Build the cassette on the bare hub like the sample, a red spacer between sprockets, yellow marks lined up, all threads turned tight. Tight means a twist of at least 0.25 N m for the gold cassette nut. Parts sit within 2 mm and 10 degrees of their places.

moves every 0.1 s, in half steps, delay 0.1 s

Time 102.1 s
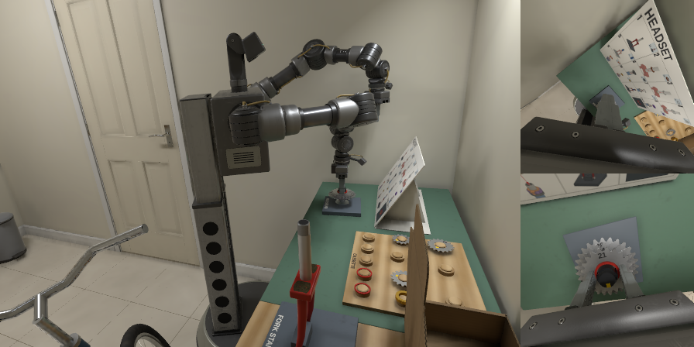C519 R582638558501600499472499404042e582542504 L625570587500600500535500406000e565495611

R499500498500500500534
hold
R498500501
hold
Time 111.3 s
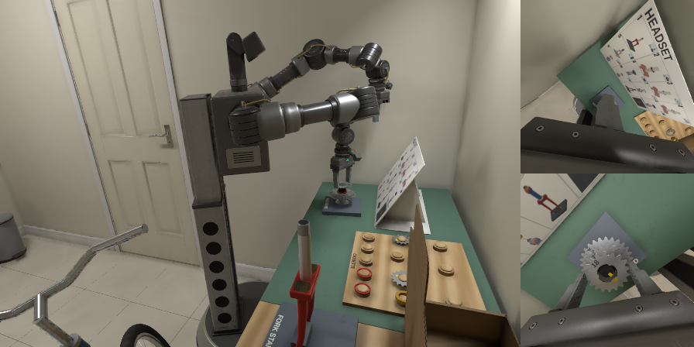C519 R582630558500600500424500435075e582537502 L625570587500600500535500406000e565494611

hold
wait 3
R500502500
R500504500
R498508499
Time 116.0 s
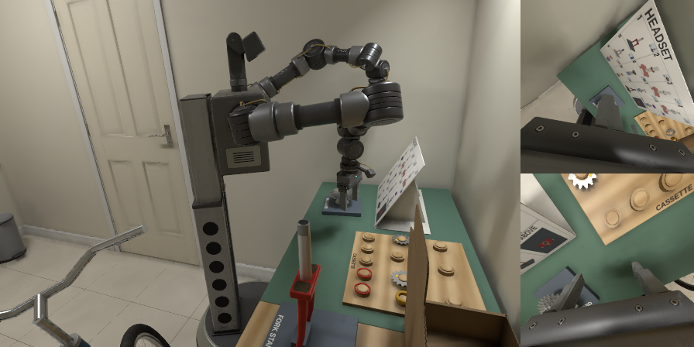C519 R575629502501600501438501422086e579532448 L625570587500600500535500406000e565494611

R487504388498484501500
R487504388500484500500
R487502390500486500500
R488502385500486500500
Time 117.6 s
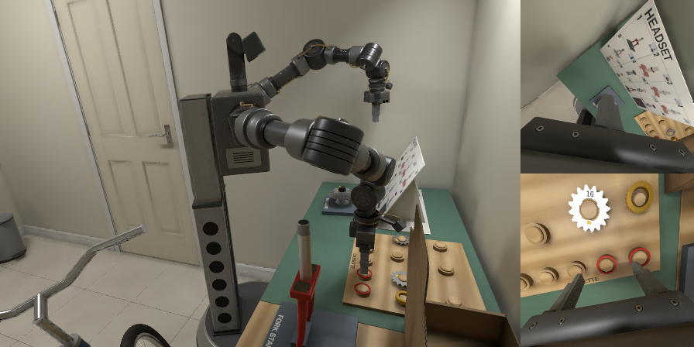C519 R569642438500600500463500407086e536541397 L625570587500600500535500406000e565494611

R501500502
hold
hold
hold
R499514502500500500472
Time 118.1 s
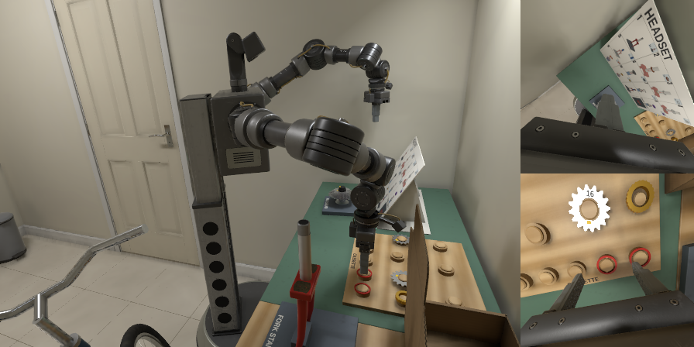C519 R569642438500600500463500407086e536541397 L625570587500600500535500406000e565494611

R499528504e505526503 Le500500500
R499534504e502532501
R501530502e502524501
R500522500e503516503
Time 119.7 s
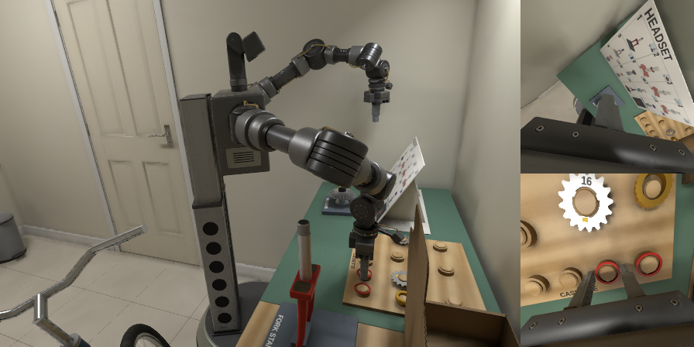C519 R569651439500600500464500407042e538548398 L625570587500600500535500406000e565494611

hold
hold
R500486500
R501464502
R502436508
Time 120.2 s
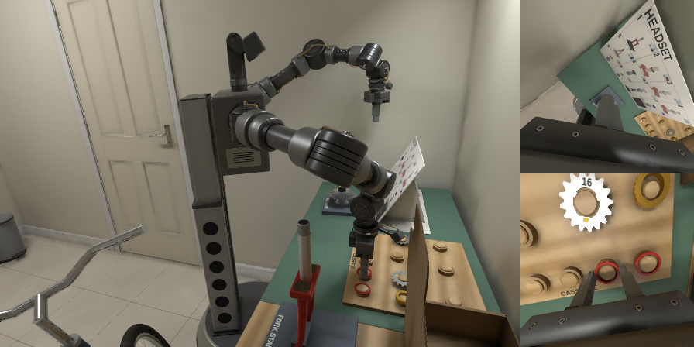C519 R569648439500600500464500407042e538547398 L625570587500600500535500406000e565494611

R503412518
R504408538500498500500
R507420564e539458523
R509444589e570460546
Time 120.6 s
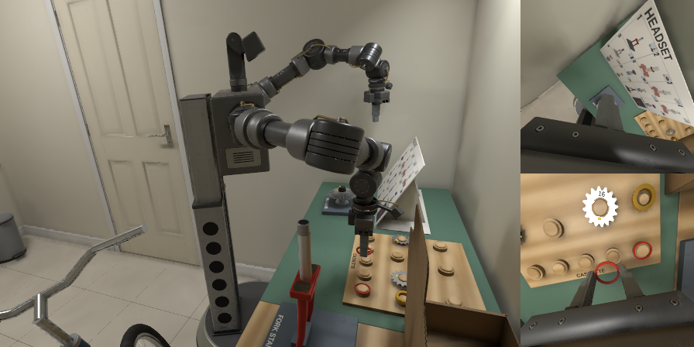C519 R569631446501600500465500406042e540539399 L625570587500600500535500406000e565494611

R513470604
R513490612500498500500
R514498616
R513500612502498499500
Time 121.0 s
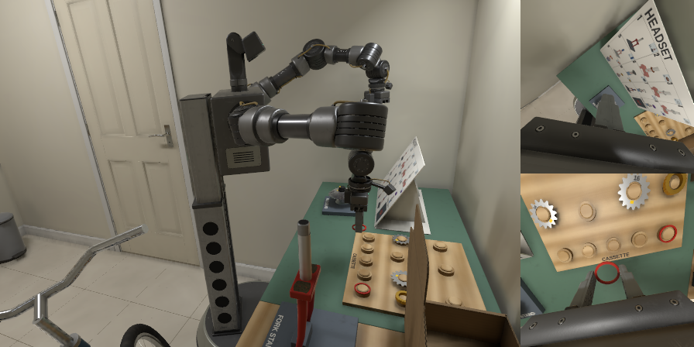C519 R572627468501600499465499406042e559535414 L625570587500600500535500406000e565494611

R512500615502498501500e582490605
R511500613502496499500e574472615
R513498612500496500500e567472619
R514498614e558486615
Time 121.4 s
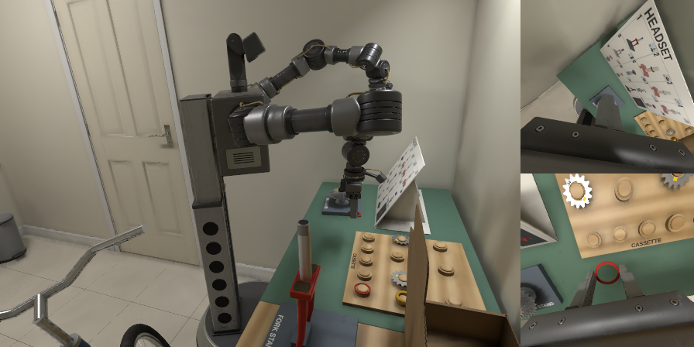C519 R574627491500600500468500405042e574531437 L625570587500600500535500406000e565495611

R513498612500498500500e547498614
R511500613e539502614
R511498613502498499500e529502610
R513500612502498499500
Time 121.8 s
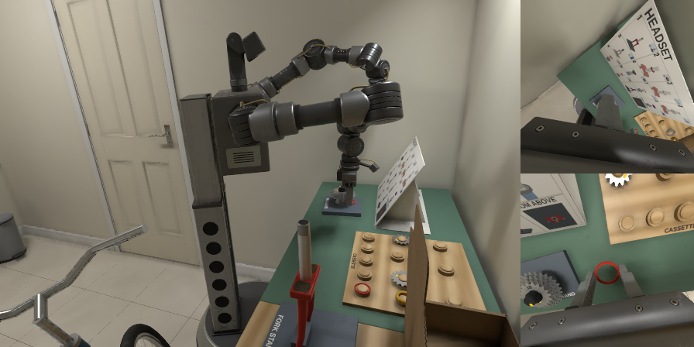C519 R577627512500600499468499405042e581531455 L625570587500600500535500406000e565494611

R513498612502496499500
R514500614
R514498614
R512500608
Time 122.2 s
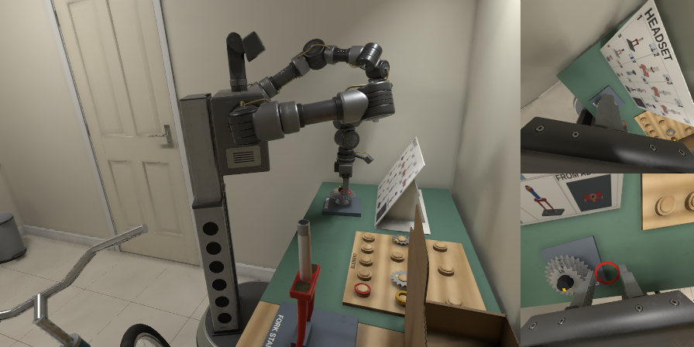C519 R580627538500600500470500405042e585533483 L625570587500600500535500406000e565494611

R511502603500498500500
R508504585e488502586
R506508561
R505510536501498498500
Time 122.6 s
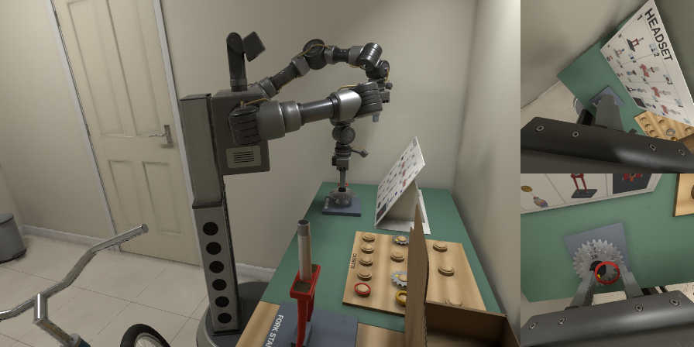C519 R581628554500600499471499404042e583534497 L625570587500600500535500406000e565494611

R503512518
R502510508
hold
hold
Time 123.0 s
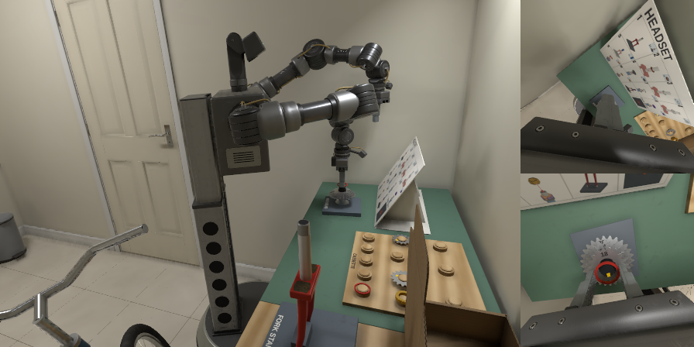C519 R582630558501600500472500404042e582535503 L625570587500600500535500406000e565494611

hold
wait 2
R499502498
R498506499501500502500
R498510499
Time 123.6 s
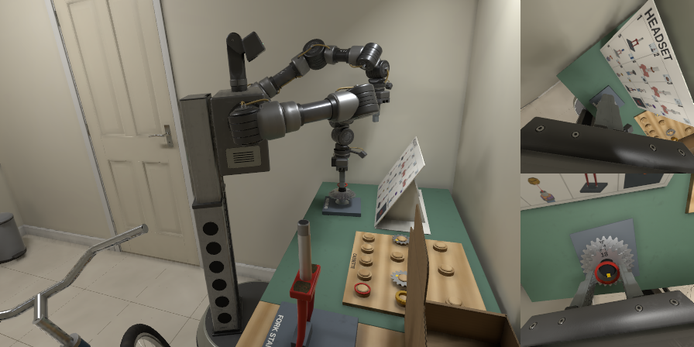C519 R582630558501600500472500404042e582535503 L625570587500600500535500406000e565494611

R498512499
R499512498
R500512500
R500512500
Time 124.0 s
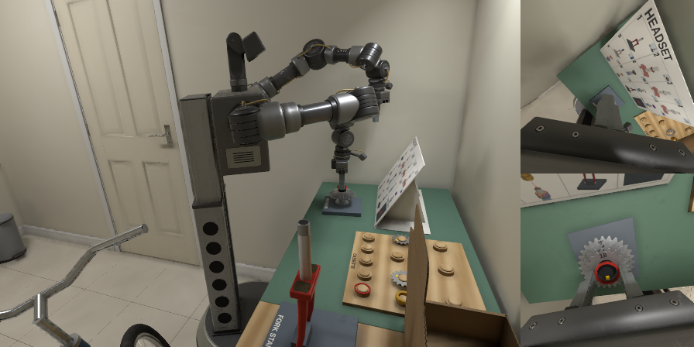C519 R581633558500600500472500404042e582538503 L625570587500600500535500406000e565494611

R498512501
R500512500
R500512500
R500512500
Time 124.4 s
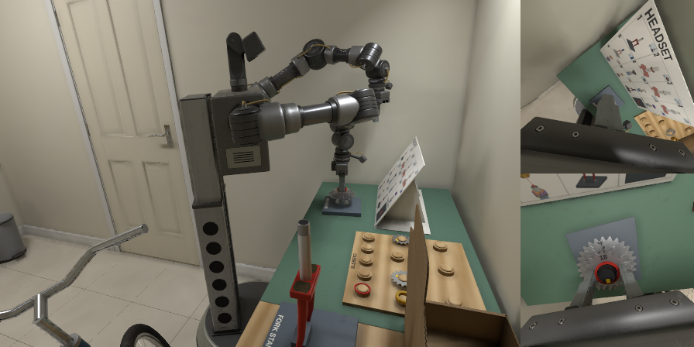C519 R581635558500600500472500404042e582540503 L625570587500600500535500406000e565494611

R498508501
hold
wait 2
R499500498500500500538
hold
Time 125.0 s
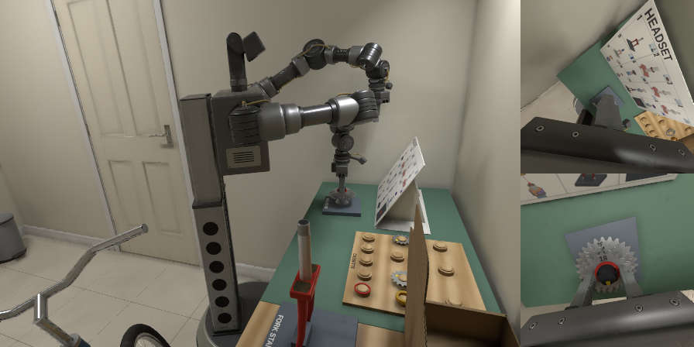C519 R581636558500600500472500404042e582540503 L625570587500600500535500406000e565494611

hold
R500500500
hold
hold
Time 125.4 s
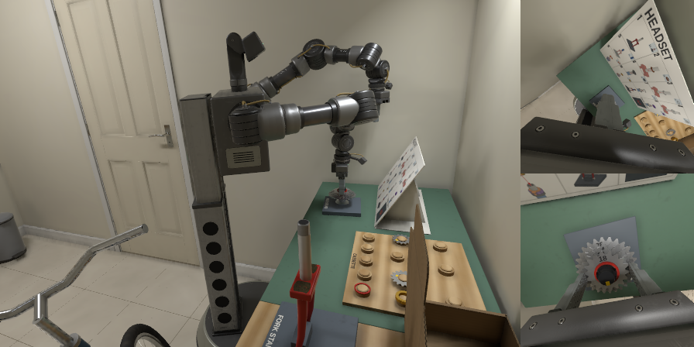C519 R581636558500600500472500404080e582540503 L625570587500600500535500406000e565494611

hold
hold
R500484492
R501458479500504500500
R504448451500508500500
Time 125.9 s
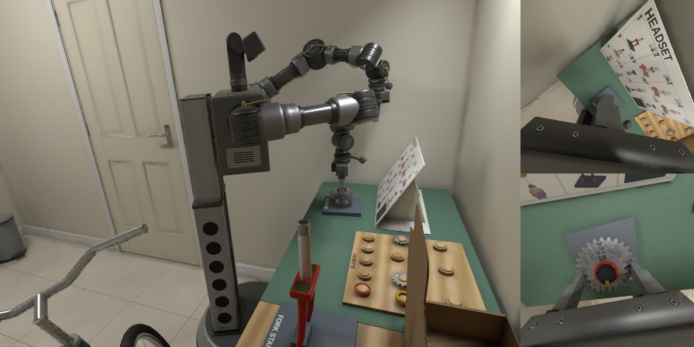C519 R582633556500600500471500404080e583538501 L625570587500600500535500406000e565494611

R508464421500512500500
R510484396500516500500
R511496387500518500500e506488391
R511502387500520500500
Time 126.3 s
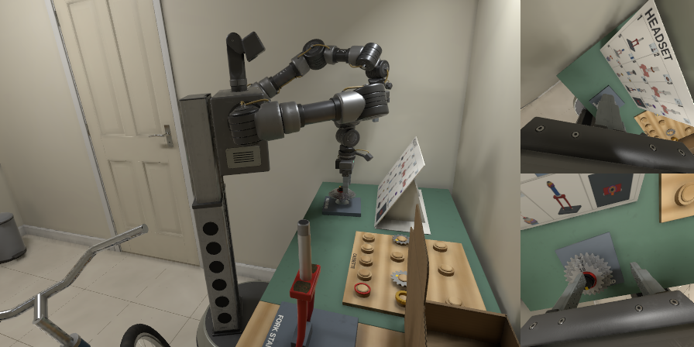C519 R583628540500600500463500407080e585534488 L625570587500600500535500406000e565494611

R510504390499520502500
R508504390499522502500
R508504388500524500500
R509504388500524500500
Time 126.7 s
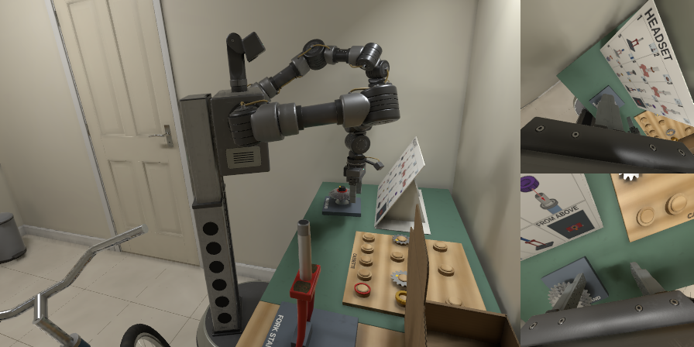C519 R585628518500600500449500414080e584534465 L625570587500600500535500406000e565495611

R509504388498526501500e470496396
R510502390498526501500e465494406
R510502390500528500500e458494404
R510502390500528500500e452502405
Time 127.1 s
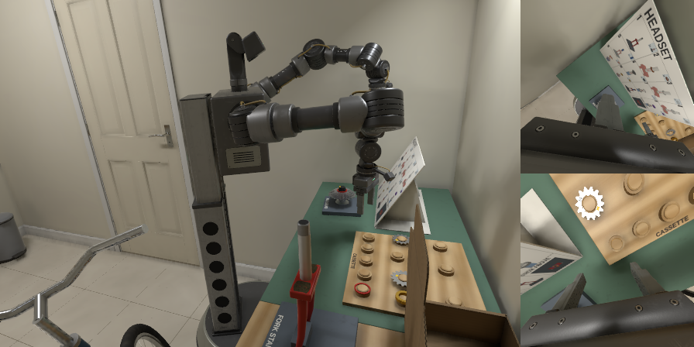C519 R588629492500600500432500426080e575534439 L625570587500600500535500406000e565494611

R512502389500528500500e450500414
R510504390498528501500e447504419
R510502390498528501500e444504422
R508504390500526500500e442506429
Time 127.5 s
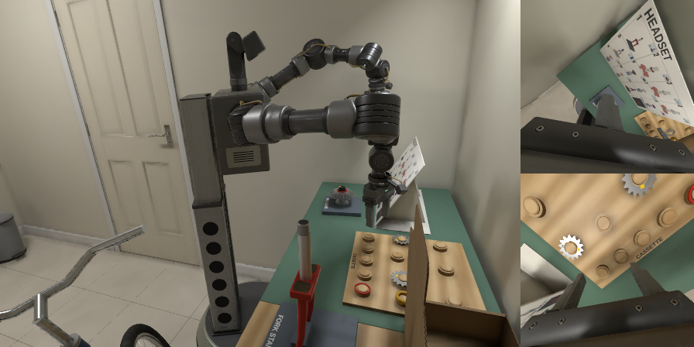C519 R590630472500600500420500439080e567534425 L625570587500600500535500406000e565494612

R510502390499526498500
R510504390499524498500
R510506390498522501500
R511516394498522501500
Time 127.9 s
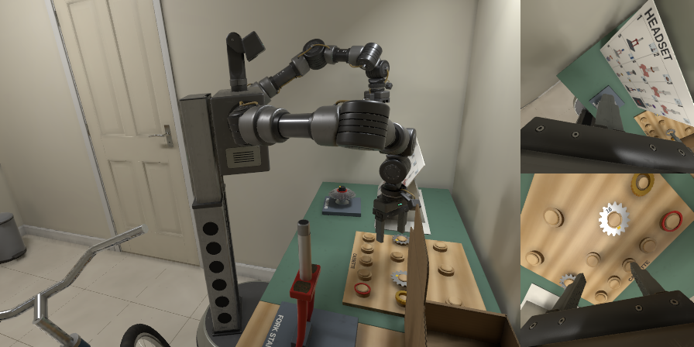C519 R592631447500600500410500456080e553536409 L625570587500600500535500406000e565494611

R509530400498520501500
R506540422500518500500
R504542453500516500500
R502536477499514498500
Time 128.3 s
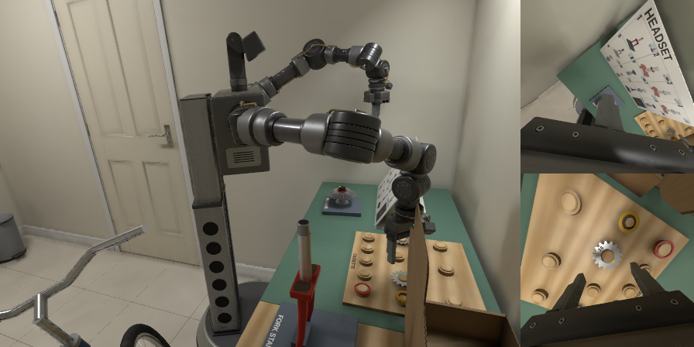C519 R594637431499600501406500467080e548539404 L625570587500600500535500406000e565494611

R502528491498510499500e504508501
R499516498498506499500
R501506502
hold
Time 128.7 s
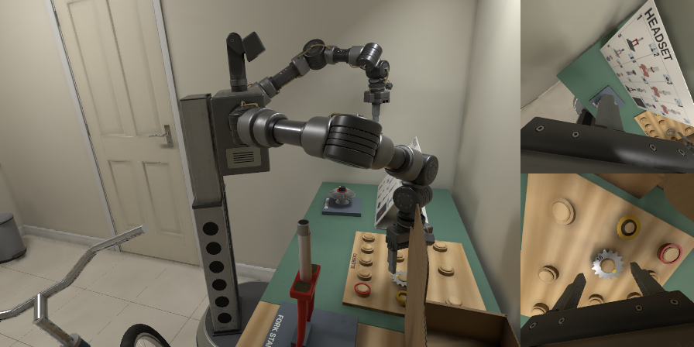C519 R594642429500600500404500473080e548542405 L625570587500600500535500406000e565494611

hold
hold
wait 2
R499520502
R499538502502502501500
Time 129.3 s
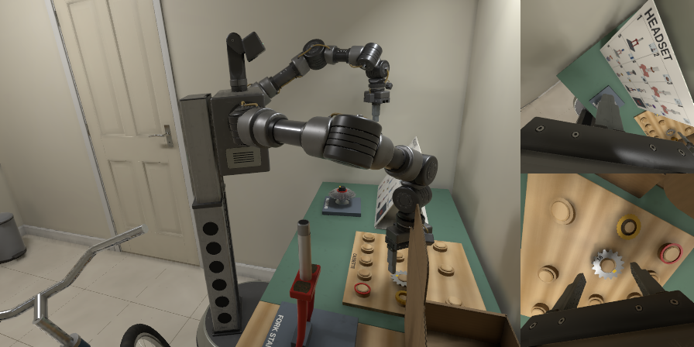C519 R594643430500600499404500473080e548542405 L625570587500600500535500406000e565494611

R499542502
R501534502
R501524502
R498514501499502498500
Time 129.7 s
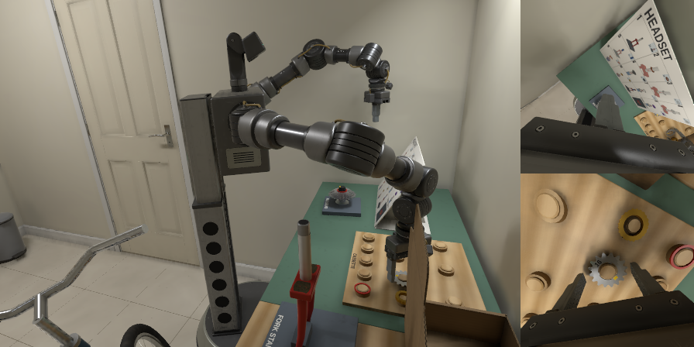C519 R594651430499600501403499474080e550546406 L625570587500600500535500406000e565494611

R498506501
hold
hold
R500500500500500500476
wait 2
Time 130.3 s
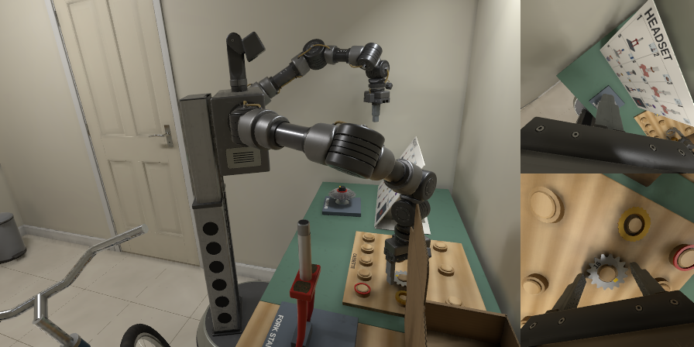C519 R594652430500600500403500475080e550547406 L625570587500600500535500406000e565494611

hold
hold
hold
R500496500
R500476500500498500500
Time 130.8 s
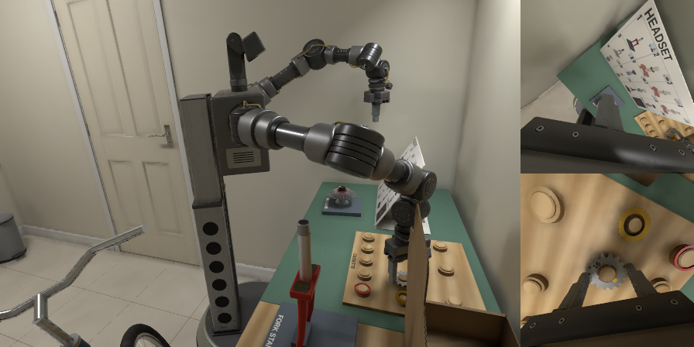C519 R594652430500600500403500475067e550547406 L625570587500600500535500406000e565494611

R499452504
R499424513500496500500
R498408525501494502500e495450497
R497412551501494502500e505450505
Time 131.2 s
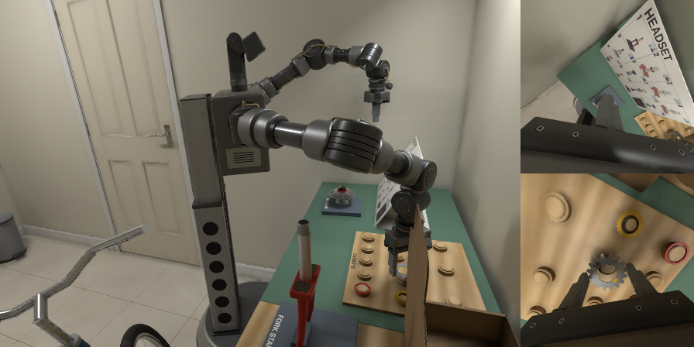C519 R594641431501600501404501473067e548540404 L625570587500600500535500406000e565494611

R493428574500492500500e520460520
R490454596498492501500
R491478606501492502500
R491492612501492502500
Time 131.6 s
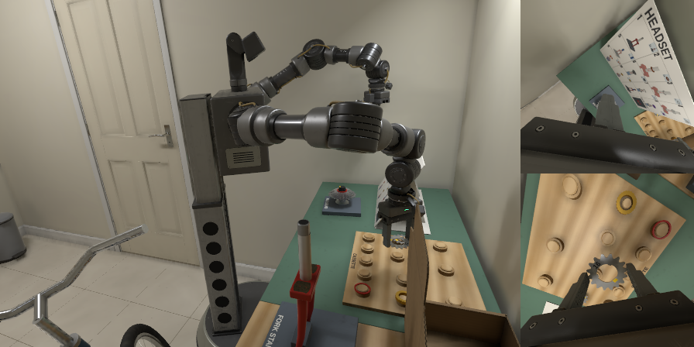C519 R592628447500600500405500468067e554534410 L625570587500600500535500406000e565495611

R491500612500490500500
R489500613500490500500e562496568
R488500611502490499500e556494570
R491498612502488499500
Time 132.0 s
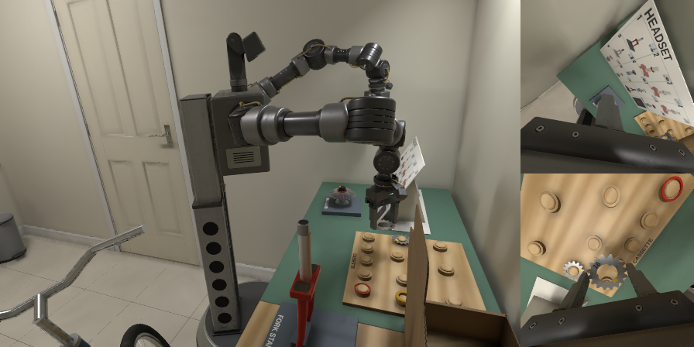C519 R590627470500600500408500462067e566533423 L625570587500600500535500406000e565494611

R489500613500488500500
R490498610500488500500
R488500611500488500500
R489500613501488502500
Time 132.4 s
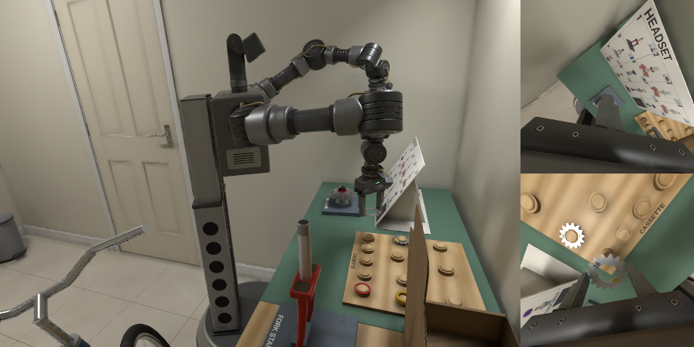C519 R588628493500600500411500454067e577534441 L625570587500600500535500406000e565495611

R491498612500488500500e538498606
R491500612502488499500e532498603
R489500613502490499500e525496609
R489500613500490500500e518482613
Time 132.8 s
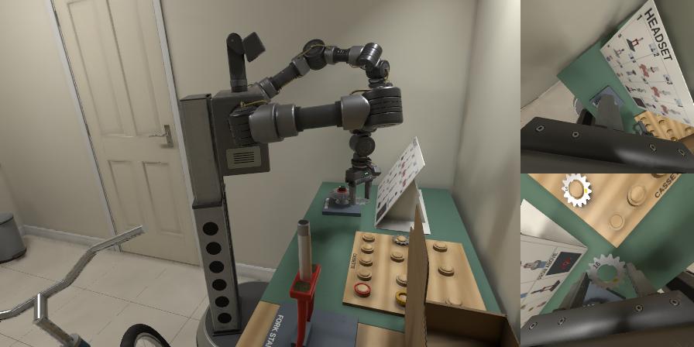C519 R586627513500600500415500448067e582534458 L625570587500600500535500406000e565494611

R490498610500490500500e510482615
R490498610500490500500e504492609
R488498611502492499500e499500604
R490502602502492499500
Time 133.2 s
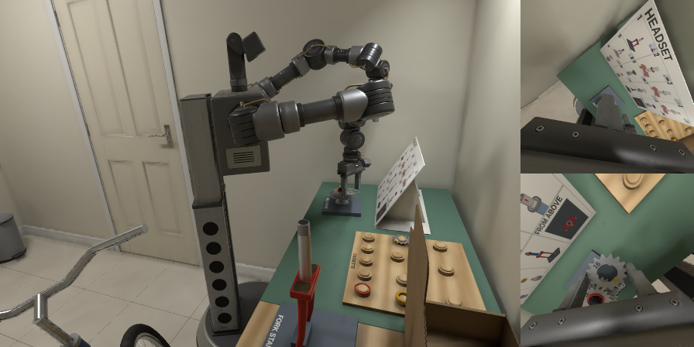C519 R583628538499600500419499441067e584532486 L625570587500600500535500406000e565494611

R492502593502492499500
R494506570500494500500
R496508547500494500500
R497512526
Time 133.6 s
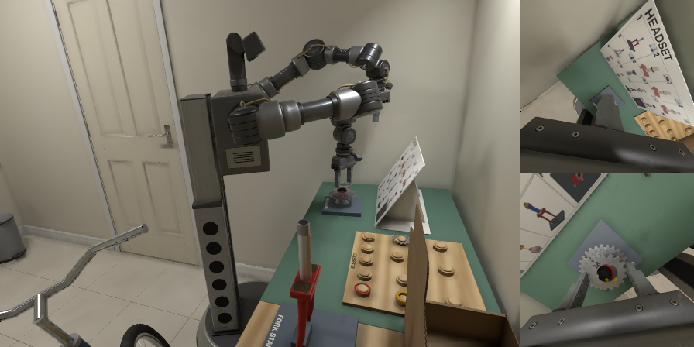C519 R582628554499600500422499438067e583533499 L625570587500600500535500406000e565494611

R497512513502496499500
hold
hold
R500500500
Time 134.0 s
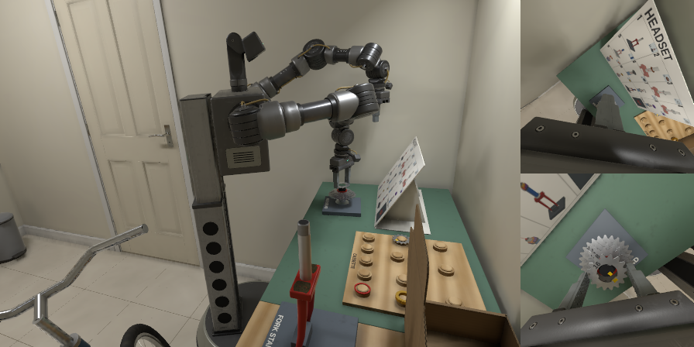C519 R581630558499600501424500435067e582535503 L625570587500600500535500406000e565494611

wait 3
R502502499
R502506499498500499500
R502510499
R500512500
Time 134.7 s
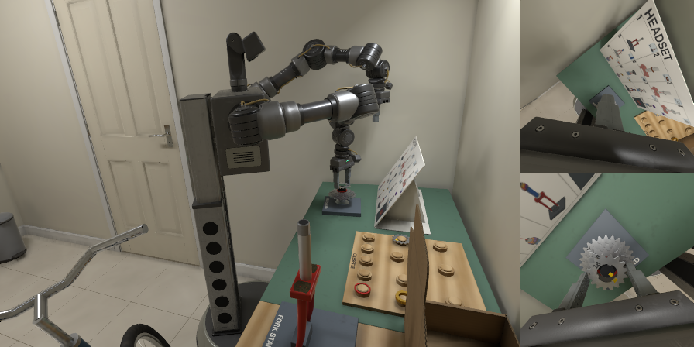C519 R582631558500600500424500435067e582535503 L625570587500600500535500406000e565494611

R499512498
R499512498
R499512498
R500512500
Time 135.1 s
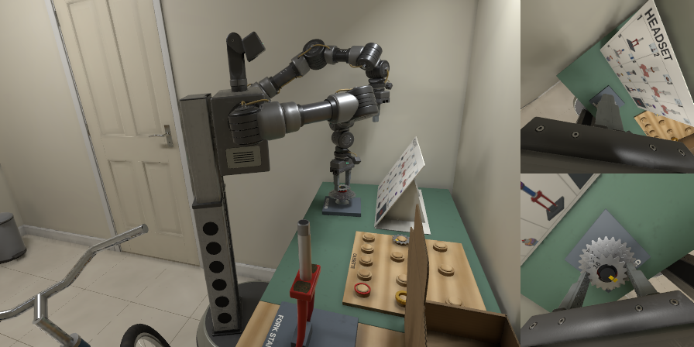C519 R582634558500600499424500436067e582538504 L625570587500600500535500406000e565494611

R501510502
R500500500
hold
hold
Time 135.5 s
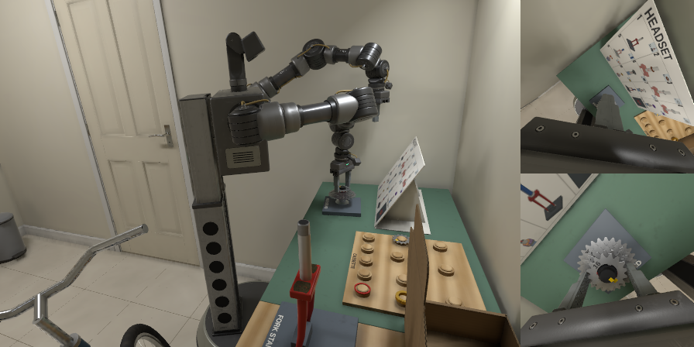C519 R582634558500600500424500435067e582538504 L625570587500600500535500406000e565494611

hold
R498498501
hold
R500500500
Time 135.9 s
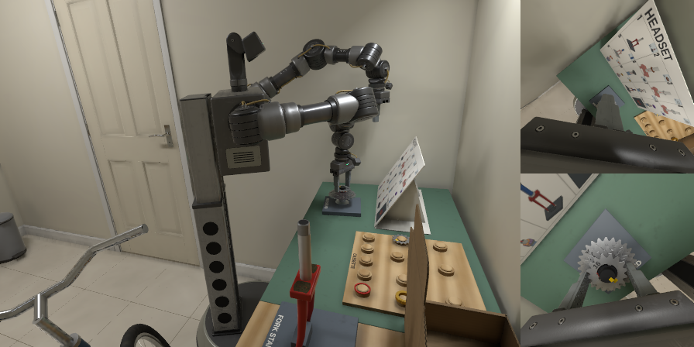C519 R582634558500600499424500435067e582538504 L625570587500600500535500406000e565494611

R502502499
R502504499
R502502501500496500500
R501502502500498500500
